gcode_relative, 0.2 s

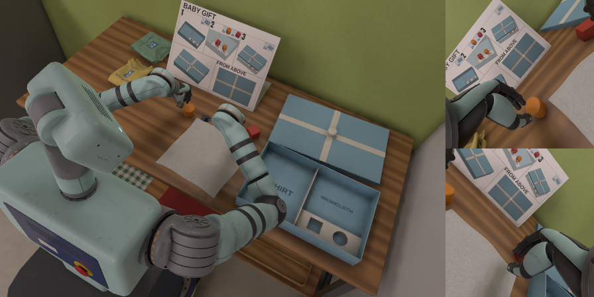R 556 -122 87, 0 1 -100, 100 -8 0, 19, tips 13 23 104, 18 54 105, 3 55 105. L 573 99 88, 0 1 -100, -100 8 0, 18, tips 13 -24 104, 18 -55 105, 4 -55 105. Base. Camera -90 -350 994, 51 21 -83, 47 -88 7

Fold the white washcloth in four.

T2 G91 G1 X0.0 Y0.0 Z0.0 A0.0 B0.0 C0.0 S18.6
M100 (base) -1.7 -32.6 0.0
